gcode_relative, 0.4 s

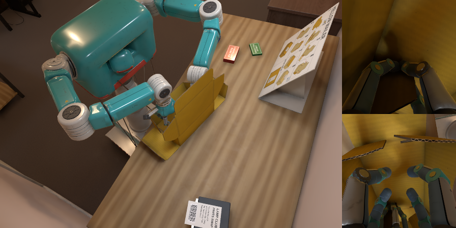R 458 -86 94, 0 5 -100, -56 83 4, 37, tips 0 -24 123, 25 0 124, 0 26 123, -26 0 123. L 511 76 16, 11 0 -99, -38 -92 -4, 4, tips 0 8 123, 6 0 121, 0 -10 122, -7 0 123. Base. Camera 890 -416 939, -43 34 -83, 75 66 -12

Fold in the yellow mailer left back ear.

T1 G91 G1 X-1.1 Y-55.3 Z23.8 A1.4 B4.2 C-32.9 S14.5
T1 M100 (thumb) 0.0 6.2 -2.4
T1 M100 (index) -9.2 0.0 -3.9
T1 M100 (middle) 0.0 -9.6 -2.9
T1 M100 (ring) 9.1 0.0 -2.9
T2 G91 G1 X0.0 Y0.0 Z0.0 A0.0 B0.0 C0.0 S0.0
